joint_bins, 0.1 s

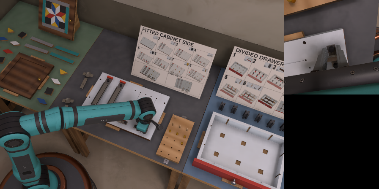R joints 61 5 103 0 72 -139, 371 -552 37, 0 0 -100, -98 20 0, 22. Camera -249 -678 1425, 51 11 -85, 21 -98 -1

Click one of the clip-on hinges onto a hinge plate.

127 127 127 128 130 129 52
